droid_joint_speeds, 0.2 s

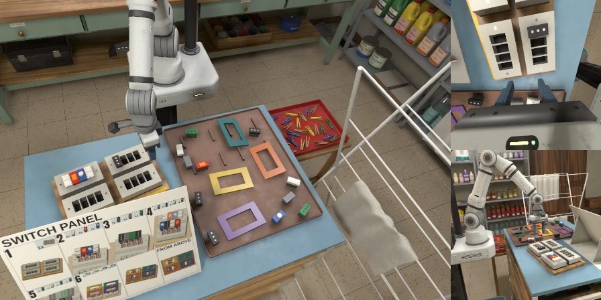R joints 20 18 121 -1 41 64, 465 -149 965, 0 -1 -100, -99 -11 1, 51. Torso joints 505. Base. Camera 1052 -190 1779, -51 28 -81, 35 93 10

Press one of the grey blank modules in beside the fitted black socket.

[-0.50, 0.00, 0.04, 0.03, -0.05, 0.62, 0.54, 0.000, 0.000, 0.000, 0.00]
